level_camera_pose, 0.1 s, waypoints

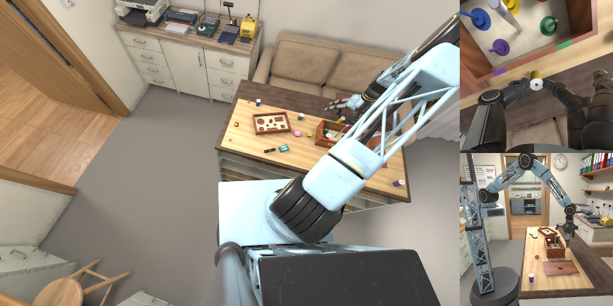R 691 854 645, -5 100 5, -74 -7 67, 22, tips 0 -24 176, 30 111 167, 0 22 178, -30 111 168. Camera 951, 0 90 43, 100 0 0
R673713411495600505426493567022t500500500i500500500m500500500r500500500

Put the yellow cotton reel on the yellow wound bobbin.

R669687401495600504426493567009t500503499m500495499
